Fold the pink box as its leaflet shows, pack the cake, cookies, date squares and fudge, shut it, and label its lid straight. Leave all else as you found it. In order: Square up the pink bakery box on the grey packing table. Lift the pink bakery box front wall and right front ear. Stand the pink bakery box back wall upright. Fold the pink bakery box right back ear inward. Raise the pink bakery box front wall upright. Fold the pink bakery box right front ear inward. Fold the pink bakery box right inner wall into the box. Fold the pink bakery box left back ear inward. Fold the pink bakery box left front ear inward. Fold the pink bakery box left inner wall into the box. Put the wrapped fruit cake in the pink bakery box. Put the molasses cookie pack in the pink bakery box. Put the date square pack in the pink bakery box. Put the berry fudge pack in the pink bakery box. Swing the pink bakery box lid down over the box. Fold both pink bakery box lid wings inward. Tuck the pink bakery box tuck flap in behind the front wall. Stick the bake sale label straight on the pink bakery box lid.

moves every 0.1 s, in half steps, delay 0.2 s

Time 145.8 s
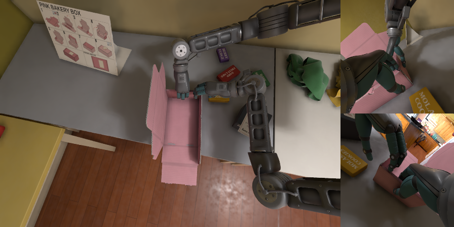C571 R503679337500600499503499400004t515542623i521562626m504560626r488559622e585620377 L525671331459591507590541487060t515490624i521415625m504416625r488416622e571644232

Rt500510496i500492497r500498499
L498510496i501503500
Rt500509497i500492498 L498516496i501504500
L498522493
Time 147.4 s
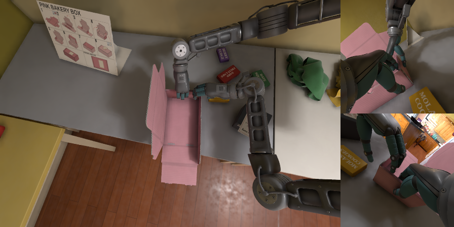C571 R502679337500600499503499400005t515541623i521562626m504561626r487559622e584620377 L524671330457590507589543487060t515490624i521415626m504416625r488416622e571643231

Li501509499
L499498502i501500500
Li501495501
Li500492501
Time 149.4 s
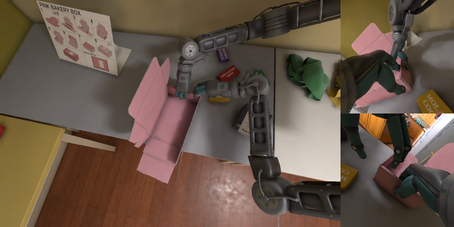C571 R503679336500600499474499403003t515542623i520561626m504560626r487558622e592627383 L525665328460591508590541483062t515492624i521415625m504414625r488414622e570642228

R500500500500498500500
R500500500500490500500
R499500502500484500500
R499500502502484501500
R500500500502484501500
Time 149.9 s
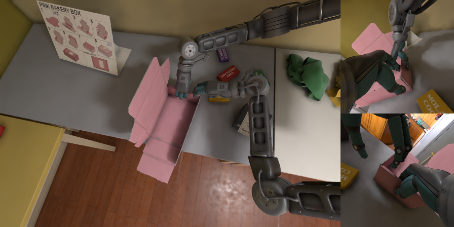C571 R503679336500600499477499403003t516542623i520561626m504560626r487557622e591626382 L525665328460591508590541483062t515492624i521415625m504414625r488414622e569642228

R500500500501484498500i500478491r501497499
R500498500500488500500
R500500500500494500500
hold
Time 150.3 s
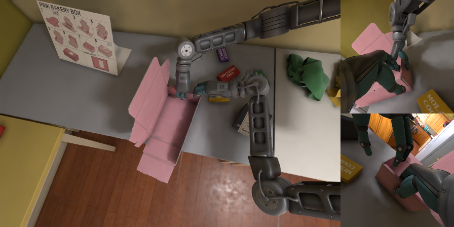C571 R503679336500600500489499401003t517542623i519562626m504559625r487555622e588624380 L525665328460591508590541483062t515492624i521415625m504414625r488414622e569642229

R500500500
hold
Rt500523488i501482493m500495498r500500501
Rt498519492i501485495m500497499r500501501
Rt498515494i501487496m500498500
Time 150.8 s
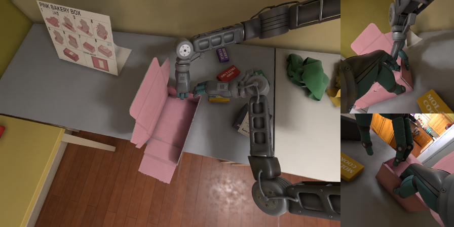C571 R503679336500600499492499400003t517542623i519562626m504559625r488555622e588623379 L525665328460591508590541483062t515492624i521415625m504414625r488414622e569642229

Rt497512495i500488496m500499500
Rt497511496i500489497r500497498
Rt497509496i500490496m500499499
Rt498508497i501491497r500497499
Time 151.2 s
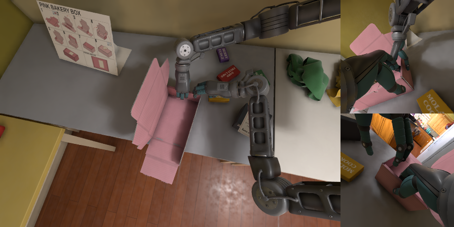C571 R503679336499600499492499400004t516542623i520562626m504560626r488556623e588623379 L525665328460591508590541483062t515492624i521415625m504414625r488414622e569642229

Rt499516493i500487495m500497498
Rt500527487i500481493m500494498r500497499
Rt501531483i499478491m500493497r500496498
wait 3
Rt499524488i500481493m501495498 L497512495500512500500
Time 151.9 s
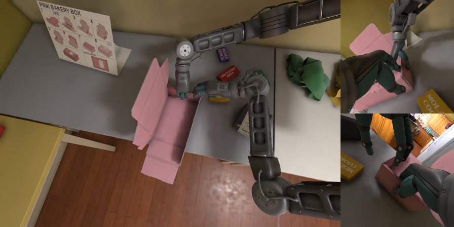C571 R503679336499600499492499400003t516542623i520562626m503559625r487555622e588623379 L525665328460591508590541483062t515492624i521415625m504414625r488414622e569642229

Rt498520491i500484494m501497499r501497499 L494522488500522500500
Rt498516493i501486495r501498499 L496524486500520500500
Rt497514494i501487496m500498499 L498522493500512500500e496492476
Rt497513494i501488496m500499499r500499500 L498520496e497496488
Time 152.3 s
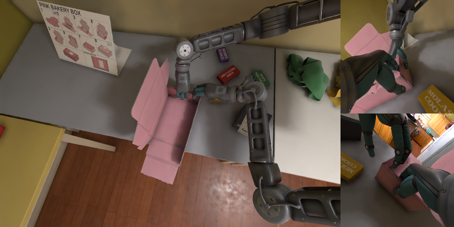C571 R503679336500600499492499400004t516542623i520562626m504559626r487555622e588623379 L524668327461591512587541474062t515492624i521415625m504414625r488414622e569641224

Rt497512495i500489496 L497518495
Rt497511496i499489497m500499500 L500512497
Rt497510496i499490497
Rm500499500
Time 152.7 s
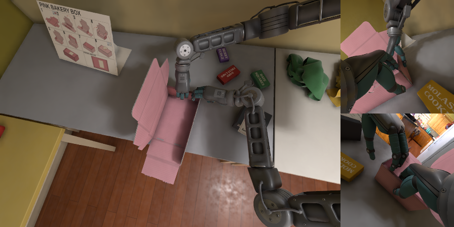C571 R503679336499600499492499400005t516541623i521562626m504559625r487555622e588623379 L523671326461591514586542471063t515492624i521414625m504414625r488414622e569640220

Ri500491497
Rt498509497
L498514496i500502501
Rr500499500 L498520496
L498524493
L498528493i499506501
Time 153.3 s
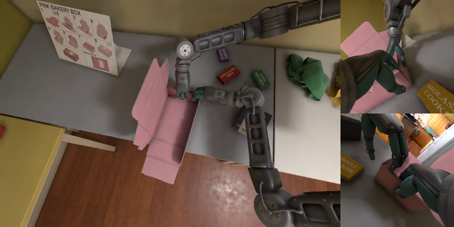C571 R503679336499600499492499400005t516540624i520562626m504559626r487555622e588623379 L523671326460591514586542471063t515492624i521413625m504414625r488414622e569640220

Rr501500500 L499532492
L497534490i500509501
L498530493i500513501
L497502500i501502500
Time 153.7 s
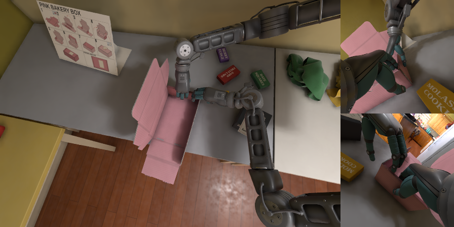C571 R503679336499600499492499400005t516540624i520562626m504559626r487555623e588623379 L523675325460590514586543471064t515492624i520412626m504414625r488414622e571641218

L500490503i501499499
R500500500 L502482504i501497499
L502478507i500497499
L502480507i500497500
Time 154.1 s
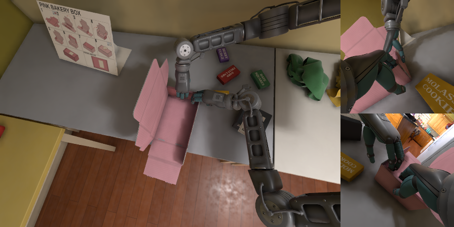C571 R503679336499600500492499400005t516540624i521561626m504559626r488556623e588623380 L523676325461591513586541471061t515492624i521418626m504414625r488414622e570641219

L502488504
hold
L500500500i500499500
hold
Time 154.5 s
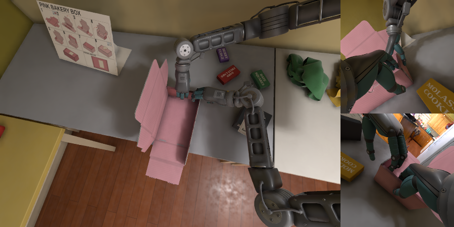C571 R503679337499600500492500400005t516540624i521561626m504560626r488556623e588623380 L523672326461591513587541471063t515492624i521414625m504414625r488414622e570641220

L500498500
L502486504500494500500
L504476508500488500500i500501500e494500523
L506480515
L505492517500496500500
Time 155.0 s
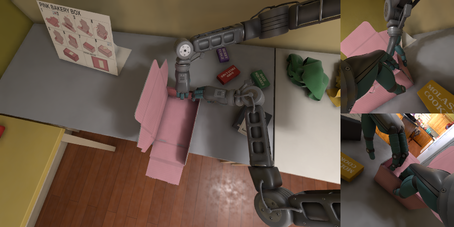C571 R503679336499600499492499400005t516540624i521561626m504560626r488556623e588623379 L524670326461591512587541474063t515492624i521414625m504414625r488414622e570641221

L503506510
L500516503
L500518497
L500516497
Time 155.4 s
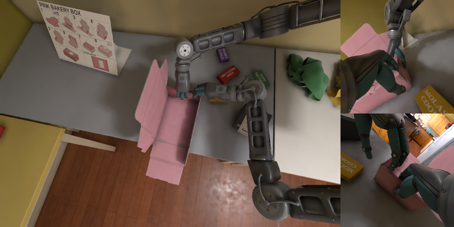C571 R503679337499600500492499400005t516540624i521561626m504560626r488556623e588623379 L524669329461591511588541477063t515492624i521415625m504414625r488414622e569641225

L500510497
hold
hold
L498514496
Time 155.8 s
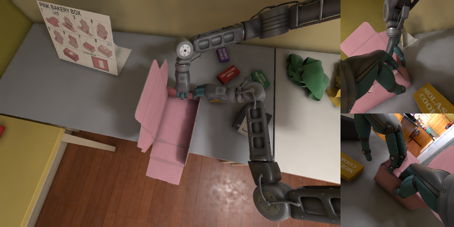C571 R503679336499600499492499400005t516540624i521561626m504560626r488556623e588623379 L524671329460591511588542477063t515492624i521414625m504414625r488414622e570642225

L497520495
L498524493
L496530492i500503501
L495534491
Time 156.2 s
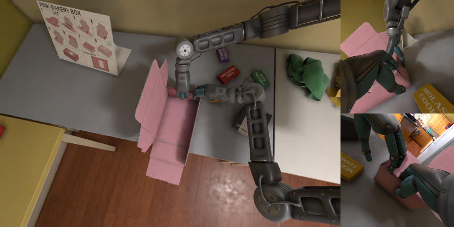C571 R503679336499600499492499400005t516540624i521561626m504560626r488556623e588623379 L524671329459590512587543477064t515492624i521412625m504414625r488414622e570642224

L496536489i500507501
L497532490i500512501
Li500515501
L497520495i499518501
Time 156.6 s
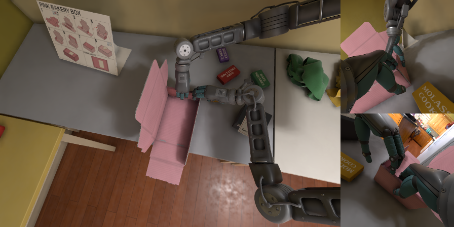C571 R503679336499600499492499400005t516540624i521561626m504560626r488556623e588623379 L524673328457589514586545477068t515492624i522404624m504414625r488414622e571642223

L500510497i499520501
L501502498i499521501
L503498500i499521501
L504500501i499520500
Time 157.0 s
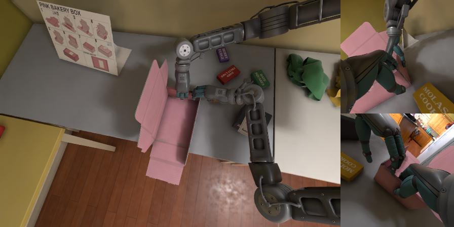C571 R503679336499600499492499400005t516540624i521561626m504560626r488556623e588623379 L524672328458590512587544477065t515492624i522409625m504414625r488414622e571642224

Li499518499
hold
hold
Rt499507498i500494499m500499500 L504480495t500506500i499507500m500494500r500494500e487492500
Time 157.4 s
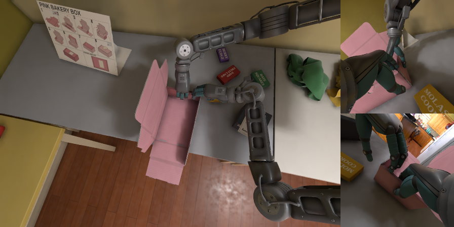C571 R503679336499600500492499400005t516540624i521561626m504560626r488556623e588623379 L524671329459591512588543477062t515492624i521416626m504414625r488414622e570642225

Rt500502499i500498499m500499500r500499500 L502450491t500517499i499493502m500482500r500483500e480486497
Rt500499500i500501500m500501500r500501500 L495436478498504496500t500519499i500479501m500481500r500480500e479480478
Rt500497500i500503500m500503500r500503500 L491444460498510496500t500515499i501477499m500486500
Rt500495500i500505500m500506500r500504500 L487462436497518495500i501484497r500494499
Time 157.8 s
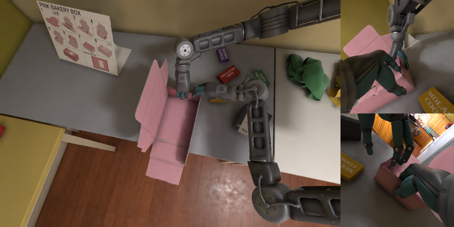C571 R503679337499600500492499400006t516540624i521562626m504560626r488557623e588623379 L524664327461591511588541476078t515502624i520416627m504403626r488403622e568641224

Rt499480500i500516499m500513499r500520499 L485476419498526493500i501491498
Rt499476500i500517499m500518499r500518499 L484484414498528493500
Rt499481500i500512499r500513499 L486486420498526493500i500498499e503432393
Ri500504500m500508500r500508499 L493492451498516496500
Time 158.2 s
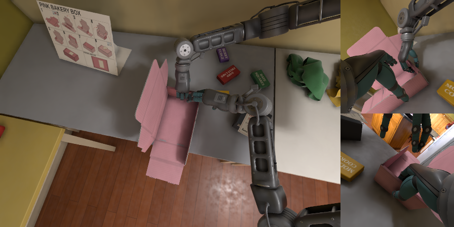C571 R503679336499600499492499400036t515523624i521576625m504572625r488572623e588623379 L521656310467593516584536460096t515512623i521396625m504394626r488393621e567630201

L496496482
hold
hold
hold
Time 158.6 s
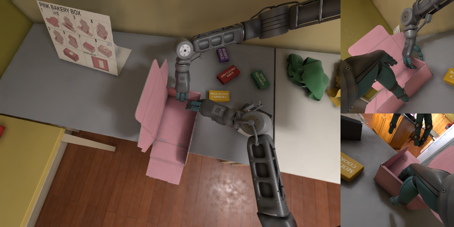C571 R503679337500600499492499400051t515514624i521580625m504580625r488580622e588623379 L520654304470594517581535453096t515512623i521398625m504394626r488393621e567624193

hold
L499502502
hold
hold
hold
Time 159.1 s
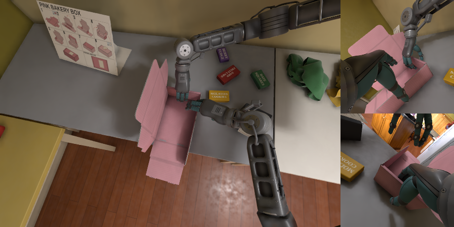C571 R503679337500600499492499400051t515514624i521580625m504580625r488580622e588623379 L520655304470594517582535454096t515513623i521398625m504394626r488393621e567624193

R500454500 L490502471498510496500
R500414497500502500500 L479502440495518493500
R496416486500514500500 L473502425493520492500
R498446480500526500500e506498518 L476504427493522492500
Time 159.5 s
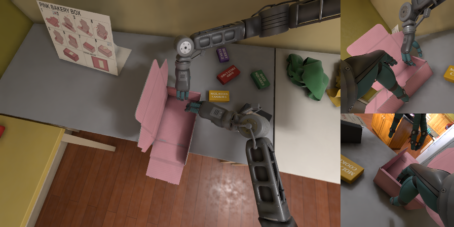C571 R503670336499600499491499400051t515514624i521580625m504580625r488580622e588622382 L518655298473595517579532447096t515513623i521398625m504394626r488393621e568618186

R496474476500534500500e510506513 L476504430495522493500
R494490472498536499500 L476502430495522493500
R495498471498536499500 L476502430493522492500
R494498472500538500500 L476502430493520492500
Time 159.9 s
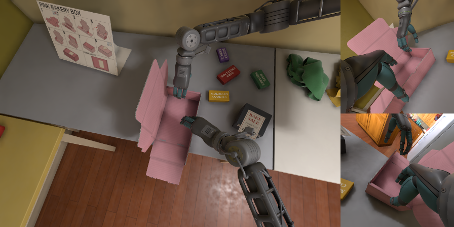C571 R502662332499600500472500404051t515514624i521580625m504580625r488580622e589622385 L514656285480596517572526435096t515513623i521398625m504394626r488393621e571607176

R494500472500538500500 L475504432495520493500
R494500472499536502500 L474506433495520493500
R494504469499536502500 L471512434493518492500
R492506471500538500500 L468518437492516494500
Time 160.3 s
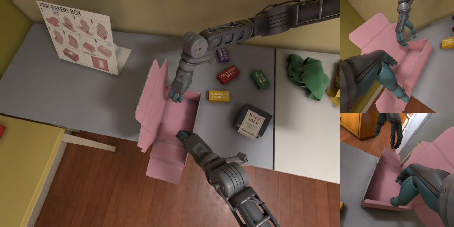C571 R501662325500600500443500418051t515514624i521580625m504580625r488580622e592626384 L508657268488598515560519422096t515513623i521398625m504394626r488393621e576593168

R492510471500538500500 L467522441492514494500
R492512471500536500500 L467526446492514494500
R492514471500536500500 L465528447491514495500
R491516473500538500500 L464530446491512495500
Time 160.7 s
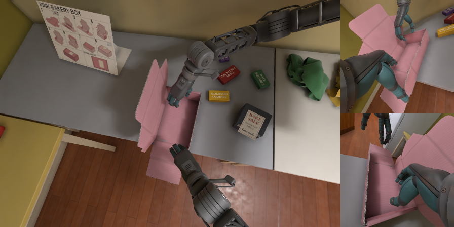C571 R499664319500600500422500437051t515514624i521580625m504580625r488580622e593629380 L500662254494599510552512415096t515513623i521398625m504394626r488393621e576591167

R492526471499538502500 L464530446491512495500
R491540473499534502500 L464530446491512495500
R493568479500522500500 L464530446491512495500
R496588489500510500500 L466528450491510495500e478512518
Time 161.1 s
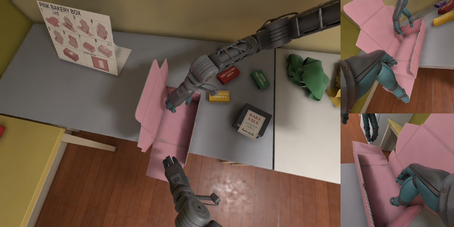C571 R497669314500600500409500458051t515514624i521580625m504580625r488580622e593632374 L493667244497600505545505411096t515513623i521398625m504394626r488393621e574594169

R500572497 L478516470495506496500
R500542500 L493504489
R500526500
R500524500 L500502500499500502500
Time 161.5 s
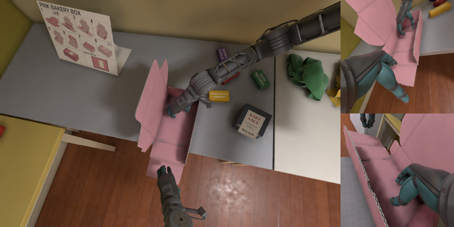C571 R496684311500600500406500465051t515514624i521580625m504580625r488580622e595636368 L488672235501600501540500408096t515513623i521398626m504394626r488393621e570596172

R500514500
R500504500
L502500501
hold
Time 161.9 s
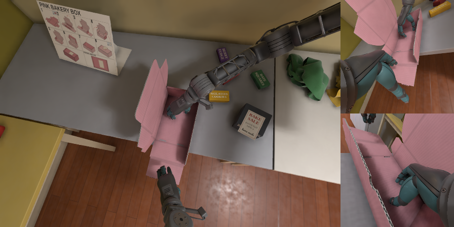C571 R496688311500600500406500465051t515514624i521580625m504580625r488580622e596636367 L488672235500600500540500408096t515513623i521398626m504394626r488393621e570596172

hold
Rt501500501
L481504505504494498500
L447514512509486495500
L425520520513480493500
L419522522515478494500
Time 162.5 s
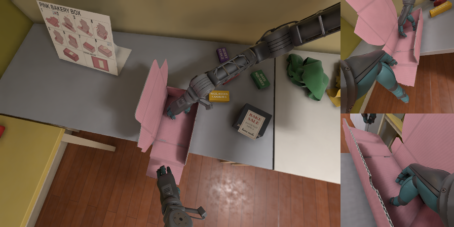C571 R496687311500600500406500465051t515514625i521580625m504580625r488580622e596636367 L485673236501600502543502410096t515513623i521398626m504394626r488393621e567599176

L418520527512480494500
L423518533508486496500
L424514542506490499500
Rt500501500 L426510546
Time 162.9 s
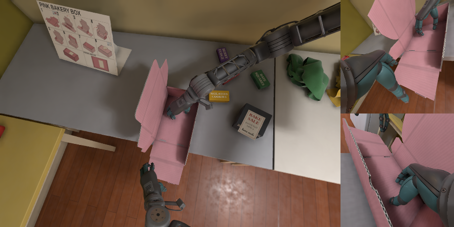C571 R496687311500600500406500465051t515514625i521580625m504580625r488580622e596636367 L467677242506599513556508417096t515513623i521398626m504394626r488393621e556607192

Rt500501499 L458508556e462500574
L512510568e496498505
L546510542495502496500
L551506494494506488500
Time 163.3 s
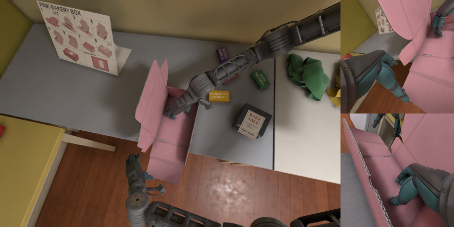C571 R496687312500600500406500465051t516514625i521580625m504580625r488580622e596636367 L455679252506599515558509419096t515512623i521398625m504394626r488393621e548609206

L544496466492508484500i500495498
Rm500499500 L554494471491510483500i500494498
L561496490493512487500
L566498506498508493500i501494498
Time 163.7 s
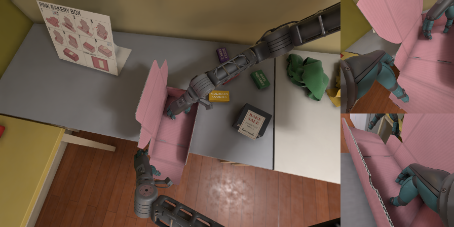C571 R496688311500600500406500465051t515514624i521580625m504580625r488580622e596636367 L467680253515598509555500416096t515512623i521398625m504394626r488393621e552607197

Rt500500501 L562502521504504498500
L557506535510500503500
L550506547513498506500i501500500
L541508555515496507500i501501500e519506482
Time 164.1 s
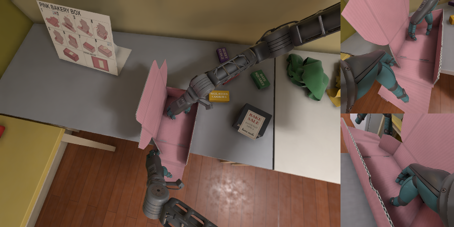C571 R496688311500600500406500465051t515514624i521580625m504580625r488580622e596636367 L479680254519598507550497414096t515512623i520392623m504394626r488393621e557606190

L528508561514496508500e509508495
Rt501502500 L522508563514498508500i502501500e502512504
L516506566511500506500
L511504567508498503500i501500501
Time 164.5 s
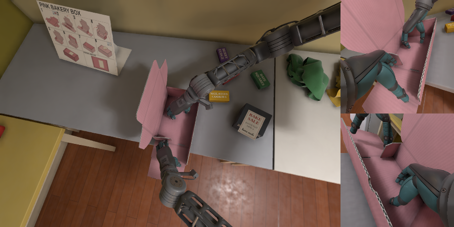C571 R496687311500600500406500465052t514513625i521580625m504579625r488580622e596636367 L488681266513598518553508415096t515512623i521394624m504394626r488393621e561607186

L498500564506498505500
L480502558505500504500i499501500
Rt501502500 L483502525i499501500
L508498471498500499500i499500500
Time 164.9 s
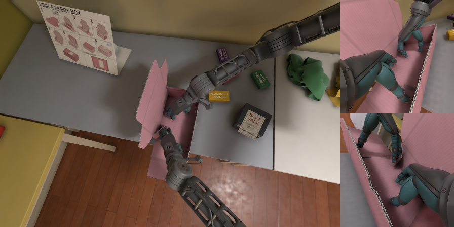C571 R496687311500600500406500465051t515513625i521580625m504579625r488580622e596636367 L489682282509597525553516417096t515512623i522394624m504394626r488394622e558612193

L517496424492500497500
L502496410491502495500r499499500
L481494414489504491500r500499500e505478481
L470492415483504489500
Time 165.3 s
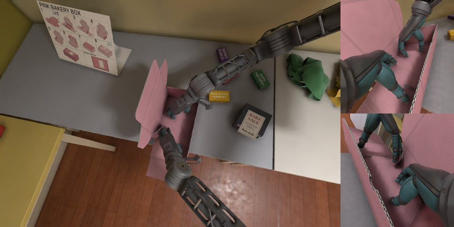C571 R496687311500600500406500465050t514515625i521580625m504579625r488580622e596636367 L489682276510597523553514416096t515512623i521394624m504394626r488394621e560610188

L486492418488504499500
L529502418502500514500
Rt501500499 L561510413512498527500
L570510415515498532500
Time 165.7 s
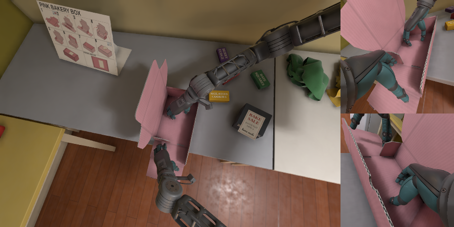C571 R496687312500600500406500465050t516514625i521580625m504579625r488580622e596636367 L486680255513598514551506414096t515512623i521394624m504394626r488393621e565605180

L565508424513498528500
Rm500501500 L561508439510498523500
Rt500499500 L558508452509498517500
Rt500499501 L549508467505500509500
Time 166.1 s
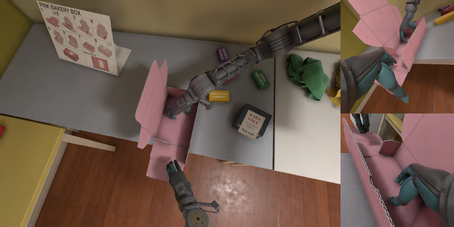C571 R496688311500600500406500465050t516515624i521579625m504579625r488580622e596636367 L498682240493597523550523417096t515512623i521394624m504394626r488393621e580599167

L536506483
Rt499499501i501501500 L528504494
L528506494500500500500
Rt499499500 L528506494
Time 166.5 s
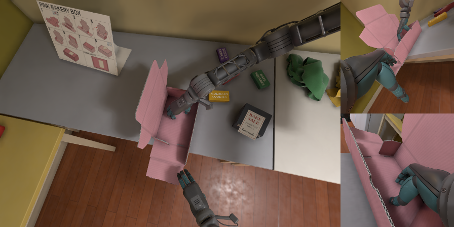C571 R496687311500600500406500465050t516514624i521580625m504580625r488580622e596636367 L509683232485595527549531418096t515512623i521394624m504394626r488393621e588592162

L528506494
Rt499498500i499499500 L528504494
Rt498498500 L526504503e519506495
L524506534e516524500
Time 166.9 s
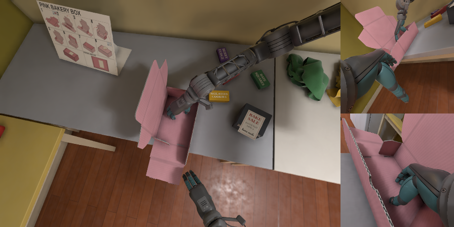C571 R496687311500600500406500465051t516514624i522580625m504580625r488580622e596636367 L514684231484595526549531418096t515512623i521394624m504394626r488393621e591589160

L520506562e509536505
L519506573e495532509
L508504565e484522510
L472500539e473522515
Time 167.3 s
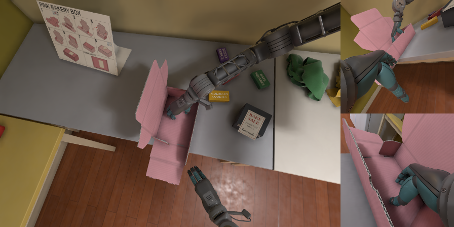C571 R496688311500600500406500465051t515514624i521579625m504580625r488580622e596636367 L519685239484595526549531418096t515512623i521394624m504394626r488393621e593595161

R502504501 L442496518e469528519
L430494514e467530522
L432494518r499500500
L435494525
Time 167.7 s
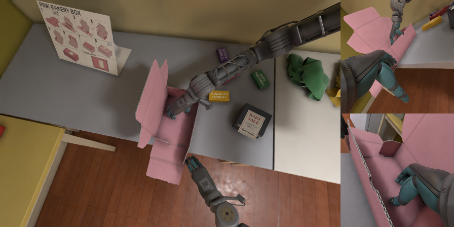C571 R496688311500600500406500465051t514514624i521579625m504580625r488580622e596636367 L512685247484595527548531418096t515512623i521394624m504394626r488393622e586600165

L444496535
L465498554
L488498564500500497500
Rt502499501 L509496566498500486500
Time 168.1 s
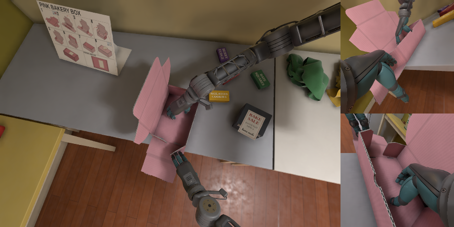C571 R496688311500600500406500465051t513514624i521579625m504580625r488580622e596636367 L500684252485595527548531418096t515512623i521395624m504395626r487393622e580606169

L527494562496500476500i501497499e464488520
Rt503500501 L540492552495500471500e470486515
Rt503501500 L550492540494502469500
Rt503503500 L556492526488504473500i501498499
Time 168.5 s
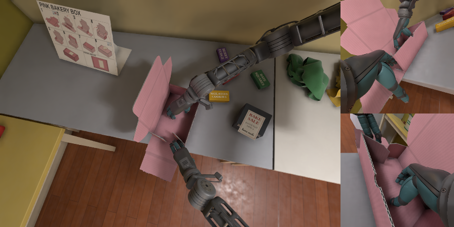C571 R496687312500600500406500465053t513512625i521579625m504580625r488580622e596636367 L501683266494597525551525417096t515512623i520396625m504394626r487393622e573607175

Rt503504500 L543494513490504484500
Rt502501500 L494502495502500504500
Rt501507500i500496500m500498500 L453510478511496521500i501500500
Rt500514498i500493499m500496499 L443512460511496531500i501502501
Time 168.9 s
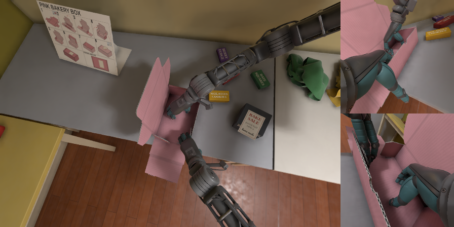C571 R496687312500600500406500465055t515510625i521579625m504580625r488580622e596636367 L511681272511598519552510415096t515512623i521393623m504394626r487393622e570605176

Rt501517498i500491499m500495499 L452508444507498533500i501504501
Rt499502499i500504500m500501500 L469506427505500527500i500502501
Rm500503501 L483506415504500518500
Rt499492501 L495506407507504511500i499499500
